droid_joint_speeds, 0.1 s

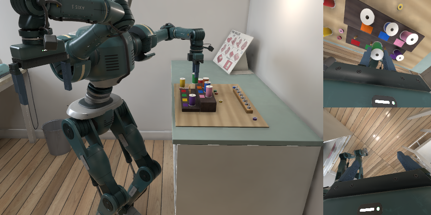R joints 122 -11 84 94 57 98 93, 340 -486 338, 0 0 -100, 0 -100 0, 110. L joints 85 104 -78 133 -84 94 -107, 267 406 154, 0 0 -100, 70 -72 0, 32. Torso joints 372. Base. Camera 934 -822 568, -54 74 -40, 81 59 0

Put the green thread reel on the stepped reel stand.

[0.00, -0.01, 0.00, 0.01, 0.00, 0.00, 0.00, 0.00, -0.15, 0.32, -0.23, 0.20, -0.20, -0.33, -0.13, 0.76, 0.000, 0.000, 0.000, 0.00]
